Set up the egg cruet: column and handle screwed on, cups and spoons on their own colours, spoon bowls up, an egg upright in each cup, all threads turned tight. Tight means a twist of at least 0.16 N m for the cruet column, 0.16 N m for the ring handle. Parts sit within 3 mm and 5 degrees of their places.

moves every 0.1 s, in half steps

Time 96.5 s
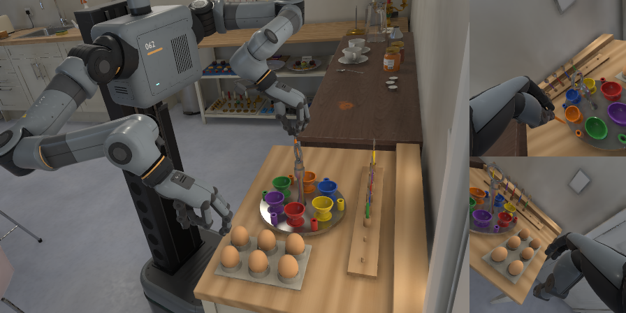C530 R467623396499600500596501473067t516505623i527588624m506589625r487540566e363587437 L522618477504600498406505535000t517460623i524446625m506445624r487458557e537558566

L470520505
hold
hold
hold
L497512497499500510500
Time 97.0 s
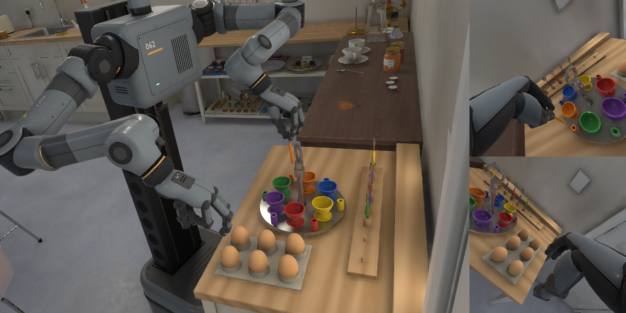C530 R467623396499600500596501473067t516505623i527588625m506589625r487540566e363587437 L520620477504600498406505535000t517460623i524446625m506445624r487458557e536560565

L496524493500500516500
L499532496499500512500
L499532498
L500530500
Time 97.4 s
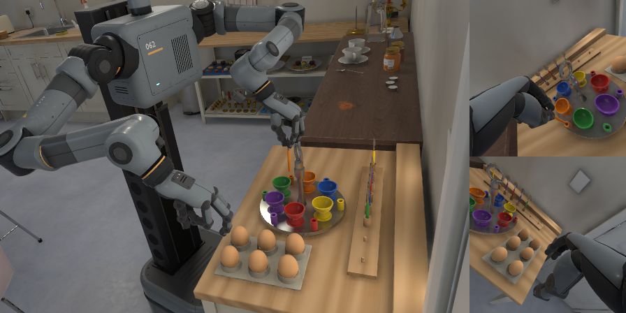C530 R467623396499600500596501473067t516505623i527588624m506589625r487540566e363587437 L519625476496600498406497535000t517460623i524446625m506445624r487458557e536563566

L500524502
L500518502
L500514500e498516501
L500508500e498510500
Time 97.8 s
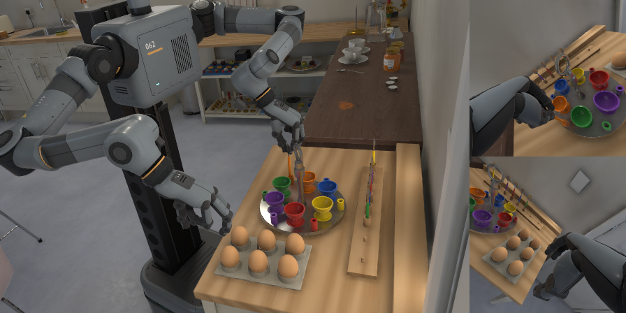C530 R467623396499600500596501473067t516505623i527588624m506589625r487540566e363587437 L519630476496600497406498535000t517460623i524446625m506445624r487458557e536566566

Le500502500
L500500500
hold
hold
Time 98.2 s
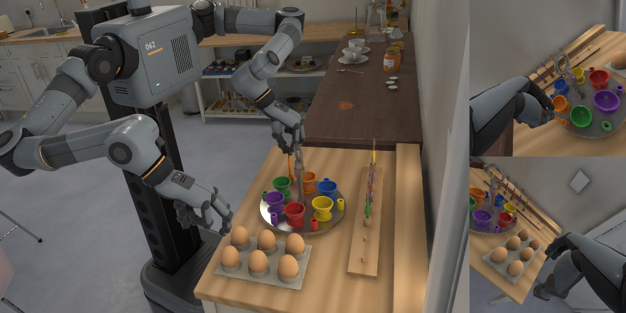C530 R467623396499600500596501473067t516505623i527588624m506589625r487540566e363587437 L519631476496600497406498535000t517460623i524446625m506445624r487458557e536566566

L500508500
L500516500
L500518500
L500516500t502491497i500505498m500504499r500499500
